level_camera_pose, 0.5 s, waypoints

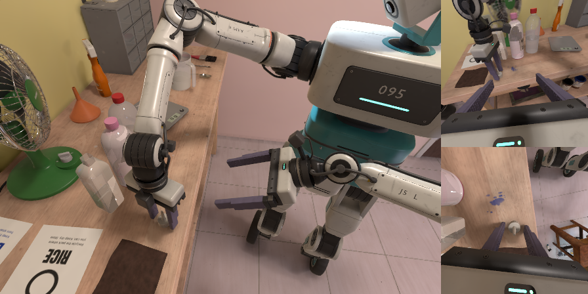R -129 577 305, 0 100 0, 89 0 -45, 53. L 36 475 353, -84 50 20, 24 0 97, 119. Camera 601, 3 71 71, 100 -4 0
R468644326500600500589500455053 L509619338416550520524500597119

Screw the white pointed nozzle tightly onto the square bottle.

R468646326500600500589500455027
